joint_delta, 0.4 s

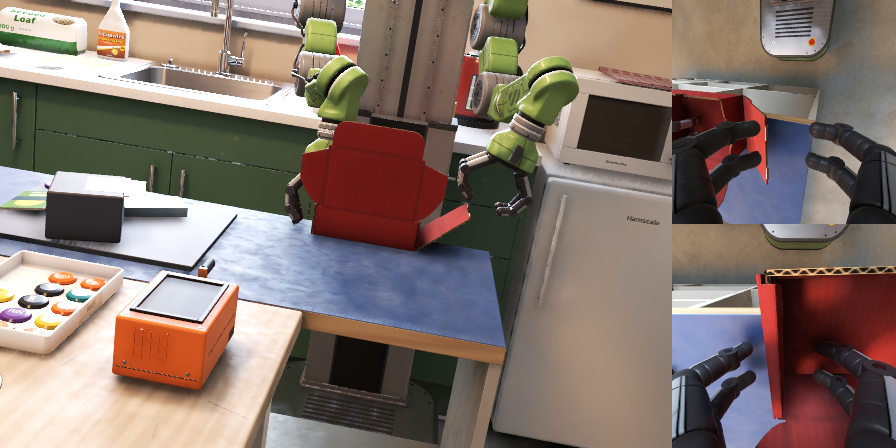R joints -16 -16 42 77 140 114 66, 472 -97 17, 17 0 -99, -3 100 -1, 65, tips 18 -41 142, 18 41 142, -18 41 143, -18 -41 143. L joints 12 -27 55 82 78 -147 -34, 407 188 80, 1 -31 -95, -3 95 -31, 47, tips 18 32 131, 18 -31 131, -18 -32 131, -18 31 130. Torso joints 804. Base. Camera 1889 55 452, -95 -8 -29, -13 98 14

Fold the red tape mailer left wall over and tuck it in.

R486498493488490474529518t500500500i500517504r500500500 L546558377495463605370501t500500500i500499500m500500500r500500500 T498 B500500500
